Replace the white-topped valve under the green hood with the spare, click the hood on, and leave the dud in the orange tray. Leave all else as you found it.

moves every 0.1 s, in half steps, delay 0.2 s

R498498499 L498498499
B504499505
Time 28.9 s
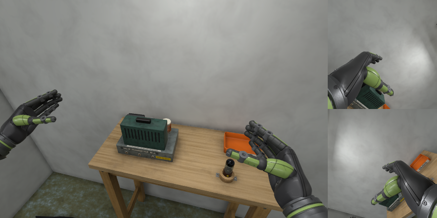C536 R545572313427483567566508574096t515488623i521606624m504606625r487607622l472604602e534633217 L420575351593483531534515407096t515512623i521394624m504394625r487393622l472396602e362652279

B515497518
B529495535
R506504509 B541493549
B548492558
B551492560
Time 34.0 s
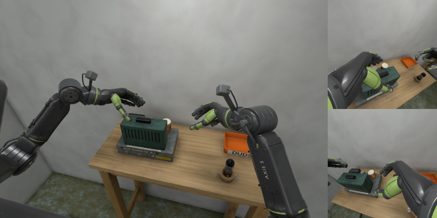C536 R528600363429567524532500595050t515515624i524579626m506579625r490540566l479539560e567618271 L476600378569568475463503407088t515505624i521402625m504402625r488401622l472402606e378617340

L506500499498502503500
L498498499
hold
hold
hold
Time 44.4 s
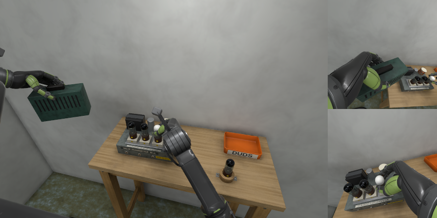C536 R495623379440564547562500579025t515525625i524565626m506566626r490540566l479539560e543637282 L401584389570572500501500400060t514491625i521415625m504417625r487419622l472416611e338605320

Rt505537483i497480493m499482492r500500497 Lt508434469
Rt505536484r500500497l501501497
Rr500500497
Rr500500497l500500498
R502496497r500501497l500500498
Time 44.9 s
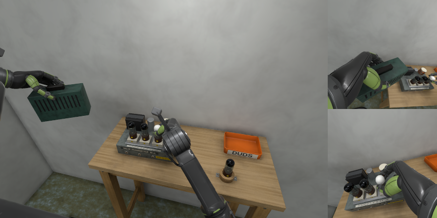C536 R495623378440564547562500579022t514529624i523566625m505566625r490540561l479539555e543637282 L401584389570572500501500400060t515491625i521415625m504417625r487419622l472415611e338605320

R502486497
R501474498
R501460498r499501498l500501498
R507446497e500484523
R531452496500502500500
R558468501500506500500r500502499l500501499
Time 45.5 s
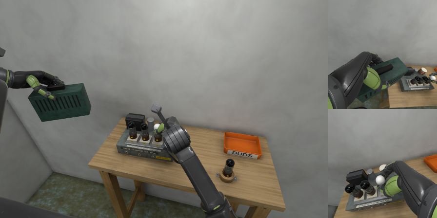C536 R495620379440564547562500579022t514528624i522565625m505566625r490541558l479540552e544635285 L401584389570572500501500400060t515491625i521415625m504417625r487419622l472415611e338605320

R584482505500510500500
R599494507500512500500e536486473
R606498507500512500500e533490469
R604500503500512500500e533488469
R604500503500512500500e534486472
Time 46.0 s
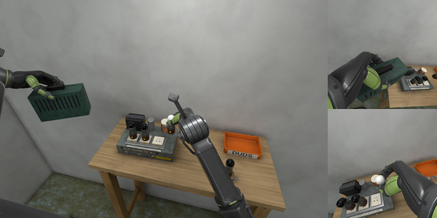C536 R512612380443564551567500574022t515528624i522565625m505565625r490543556l478541551e551630283 L401584389570572500501500400060t515491625i521415625m504417625r487419622l472415610e338605320

R605498506500512500500e529484476 Le497494498
R605500506500514500500e525484478
R605500506500514500500e523482481
R605504506500512500500e521484485
R605502506501512498500e519484488
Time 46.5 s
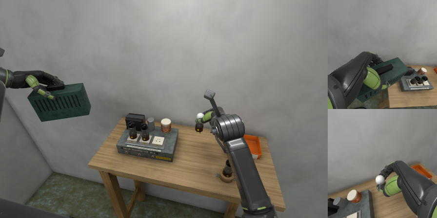C536 R541612382449564557575500566022t515528624i522565625m505565625r490543556l478541551e559626275 L401584389570572501501500400060t515491625i521415625m504417625r487419622l472415610e337604320

R605506506501514498500e517484492
R602506506500514500500e512484496
R600510505500512500500e509484501
R598514504501512498500e508486502
R578534503500510500500
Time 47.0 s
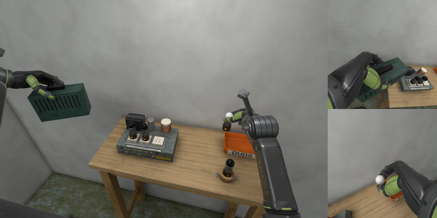C536 R569614384456564563582500557022t515528624i522565625m505565625r490543556l478541551e564622272 L401584389570572500501500400060t515491625i521415625m504417625r487419622l472415610e337604320

R551550501500508500500
R526550500
R508538498t504536484
R501520498
R498506499
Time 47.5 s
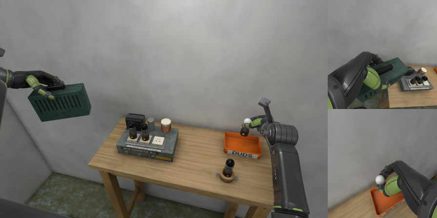C536 R588624385461565566586500551022t515528624i522565625m505565625r490543556l478541551e565621271 L401584389570572500501500400060t515491625i521415625m504417625r487419622l472415610e337604320

hold
hold
R499496497
hold
R499496497
R498494496
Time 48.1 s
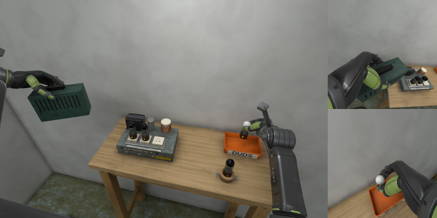C536 R588627385461565566586500551022t514528624i522565625m505565625r490543556l478541551e564622271 L401584389570572501501500400060t515491625i521415625m504417625r487419622l472414610e337604320

hold
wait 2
R499516497
R500534496497500501500
R499544494496500500500
R500542496497500498500e489516498
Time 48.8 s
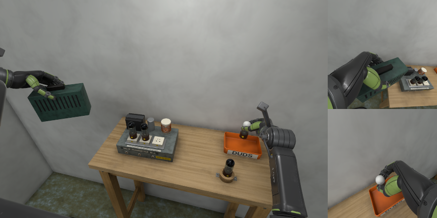C536 R588628385461565566586500551022t514528624i522565625m505565625r490543556l478541551e564622270 L401584389570572501501500400060t515491625i521415625m504417625r487419622l472414610e337604320

R500534496t503536484m500483493
R499520497
R499514497
R499514497t503528490i499484495m501486495
R499512497t501510498i500494499m500495499
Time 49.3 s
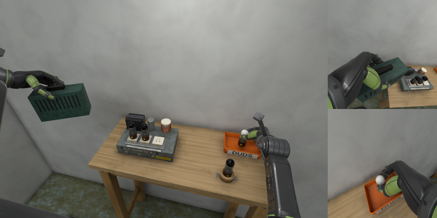C536 R588638384461566564586501551022t513528624i522565625m505566625r490543556l478541551e562626269 L401584389570572500501500400060t515491625i521415625m504417625r487419622l472414610e337604320

R498510499497500501500t500499500i500501500m500501500
Rt499497500i499503500m499503500 Ll501500500
Rt499496500i499505500m499505500
Rt500491500i500509500m500510500r500498504l500500503
R500496496t500493500i501506500m501506500r500499504l500499503
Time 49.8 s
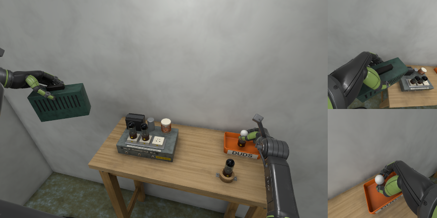C536 R587640384461567564586501551027t515526624i523567626m505568625r490543556l478541551e562626269 L401584389570572500501500400060t515491625i521415625m504416625r487419622l472414610e337604320

Rt501496500m502502500r500498507l501498506
Rt501500500r500500504l500499504
Rr500500503l500500503
Rr500500502l500500502 Ll499500500
Rr500500502
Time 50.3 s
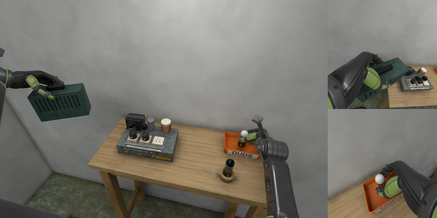C536 R587640384461567564586501551041t515518624i524575626m506574625r490541563l478540556e562626269 L401584389570572501501500400060t515491625i521415625m504416625r487419622l473414610e337604320

hold
Rr500499501l501500501
Rr500499501
hold
Rr500500501
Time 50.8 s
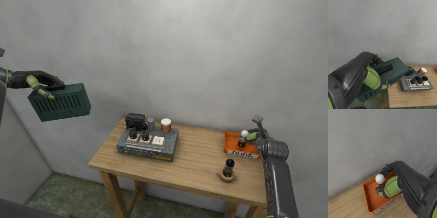C536 R588640384461567564586501551040t515519624i524575626m506574625r490541565l478539559e562626269 L401584389570572501501500400060t515491625i521415625m504417625r487419622l472414610e337604320

Rt500498500i500502500m500503500
R502486497499496497500t500495500i500505500m500505500
R505472491497492493500
R508454486495486490500
R509442482492480486500
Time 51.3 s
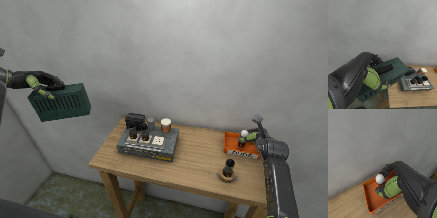C536 R588640384461567563585501552045t515517624i524577626m506577625r490540566l479540559e562626269 L401584389570572500501500400060t515491625i521415625m504417625r487419622l472414610e337604320

R500444474490476482500
R484460464489474479500e520474487
R473474460489474479500
R465484457489472479500
R462490455488472478500
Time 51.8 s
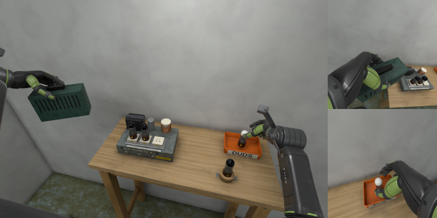C536 R588628378461577550574494567050t515514624i524580626m506579625r490540566l479540559e569617267 L401584389570572500501500400060t515491625i521415625m504417625r487419622l472414610e337604320

R461492457488472478500
R461490457489472479500
R461490457489472479500
R459490456489472479500
R459490456488472478500e509486482
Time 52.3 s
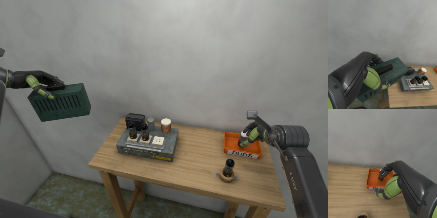C536 R578625366468589532553489584050t515514624i524580626m506579625r490540566l479540559e573612258 L401584389570572501501500400060t515491625i521415625m504416625r487419622l472414610e337604320

R462492455487472480500
R459492456488472481500
R459492456489472479500
R461494457489474479500
R469502467488474481500
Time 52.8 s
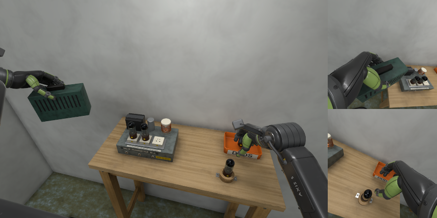C536 R567624354481597514527491596050t515514624i524580626m506579625r490540566l479540559e576607252 L401584389570572500501500400060t515491625i521415625m504416625r487419622l472414610e337604320

R479512477488474481500
R487518487491480485500
R494518494495486490500
R498512499499492494500
hold
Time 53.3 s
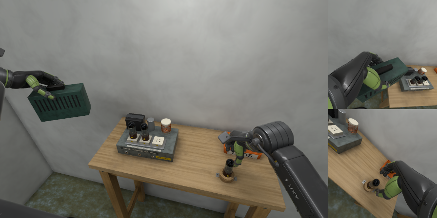C536 R560626346497600501503499600050t515514624i524580626m506579625r490540566l479540559e578603251 L401584389570572501501500400060t515491625i521415625m504416625r487419622l472414610e337604320

R501498498500500500500
hold
hold
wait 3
R499500497
hold
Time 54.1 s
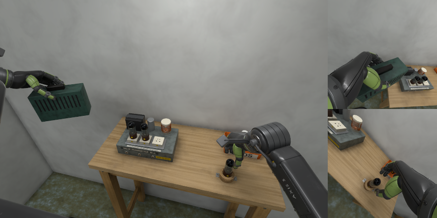C536 R560628346500600500500500600050t515514624i524580626m506579625r490540566l479540559e577604252 L401584389570572501501500400060t515491625i521415625m504417625r487419622l472414610e337604320

hold
R501508503500504500500
R501520506500506500500
R500528504500506500500
R500528500
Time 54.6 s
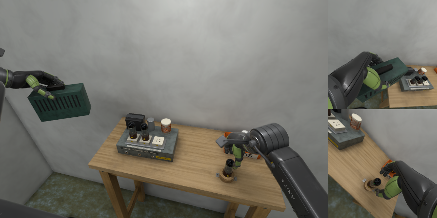C536 R560630347500600500501500600050t515514624i524580626m506579625r490540566l479540559e577604252 L401584389570572501501500400060t515491625i521415625m504417625r487419622l472414610e337604320

R499528497
R499524497
R499514497
hold
hold
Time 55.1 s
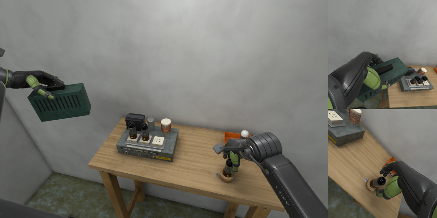C536 R560637347500600500504500600050t515514624i524580626m506579625r490540566l479540559e576607251 L401584389570572501501500400060t515491625i521415625m504416625r487419622l472414610e337604320

Rt500507500i500494500m500494500
Rt500513500i500488500m500488500
Rt500513500i500487500m500488500
Rt500511500m500489500
Rt500503500i500493500m500494500
Rt500505498i500496498m500496498
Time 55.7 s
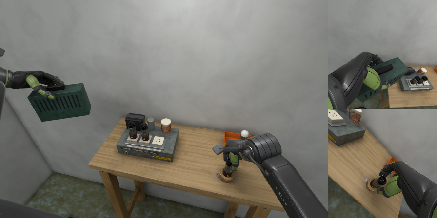C536 R560637347500600500504500600029t515525624i524569626m506569626r490540566l479540559e576607251 L401584389570572501501500400060t515491625i521415625m504417625r487419622l472414610e337604320

Rt502520493i499490496m499490495r500500497l500500498 Lt508434469m500521494r501509499l498499500
Rt504534486i498485494m499485492
Rt504534486i497485495m499485493r500500497l501500497
Rt502525491i498489496m500488495r500500497
Rt502524491r500500497l501500498 Ll501501500
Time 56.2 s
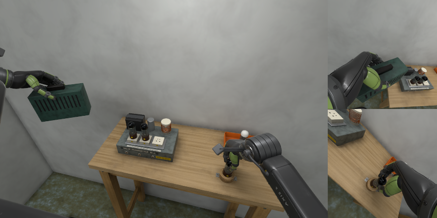C536 R560638347500600500503500600021t515528624i524564625m506565625r490540564l479540558e576607251 L401584389570572501501500400060t515491625i520415625m503417625r487419622l471414610e337604320

Ri498488496r500500497l500500498
Rr500500497l500500498
R501494498
R501484498r500501497l500501498 Li500539490l501501500
R501470498
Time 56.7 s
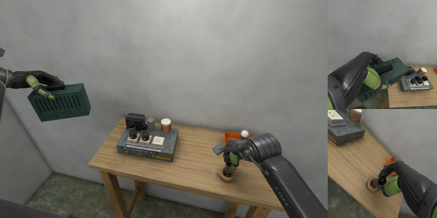C536 R560637347500600500504500600021t515529624i524564625m506565625r490540560l479540554e576607251 L401584389570572501501500400060t515491625i520415625m503417625r487419622l471414610e337604320

R499452497
R496436500r499501499l500501499
R485422505
R468416513500498500500e492496563
R444430526500496500500r500502499e482506583
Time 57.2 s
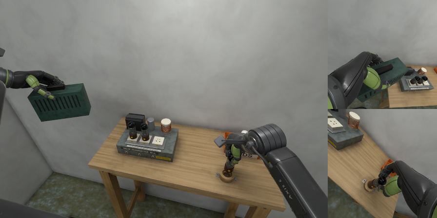C536 R560628347500600500504500600021t515529624i524564625m506565625r490541557l479541552e577604253 L401584389570572501501500400060t515491625i521415625m503417625r487419622l472415610e337604320

R424448536500496500500e474508592
R413462538499496502500
R410468539
R409474540500496500500
R408478539
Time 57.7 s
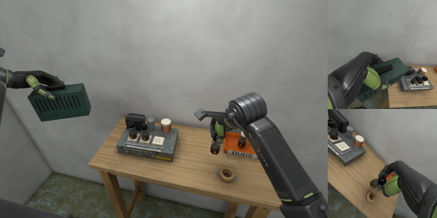C536 R544612355499600500501500600021t515529624i524564625m506565625r490543556l478542551e572605274 L401584389570572500501500400060t515491625i521415625m503417625r487419622l473415610e337604320

R408486539502498501500e461482570
R407492541502498501500
R408496542t502526490i498487496m499487494
R409498540499498502500t501524491i498488497m499488495
R412500540m500488495
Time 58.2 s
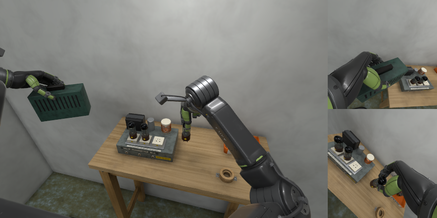C536 R519607367499600500498500600021t515529624i524564625m506565625r490543556l478542551e561601295 L401584389570572500501500400060t515491625i521415625m503417625r487419622l473415610e337604320

R419506537502498501500e439502549
R438522525
R464538513
R485540505
R496534500
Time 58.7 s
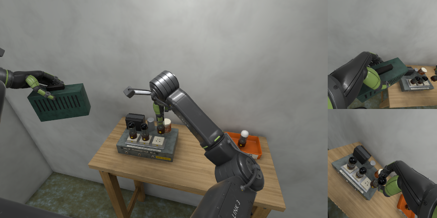C536 R496610378499600499497501600021t515529623i523564625m506566625r490543556l478542551e546601310 L401584389570572500501500400060t515491625i521415625m503417625r487419622l473415610e337604320

R502520497
hold
hold
hold
hold
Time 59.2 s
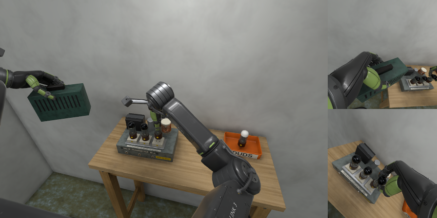C536 R494617379499600499497501600021t515529623i523564625m506566625r490543556l478542551e545605309 L401584389570572500501500400060t515491625i521415625m503417625r487419622l473415610e337604320

hold
hold
R503498495
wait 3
R501502498501500503500
R500504500502502504500
R501506498
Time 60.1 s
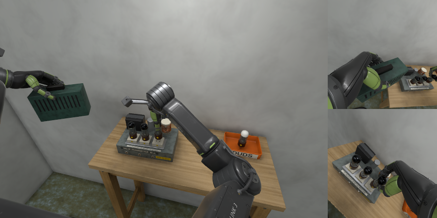C536 R494617379498600499497500600021t515529623i523564625m506566625r490543556l478542551e546605308 L401584389570572500501500400060t515491625i521415625m503417625r487419622l473415610e337604320

R502504497
R502502497
R501502498
R501504498
R501508498
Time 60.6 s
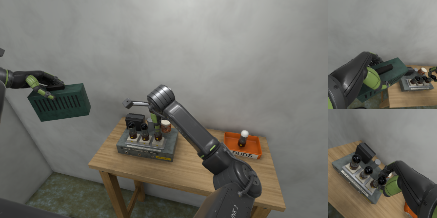C536 R494619379497600500498500600021t515529623i523564625m506566625r490543556l478542551e546606308 L401584389570572500501500400060t515491625i521415625m503417625r487419622l473415610e337604320

R502508497t503525490i498487495m499486494
Rt503529488i498485494m499485493
Rt504532486i498483494m499483492
Rt504534485i498482494m500483492
hold
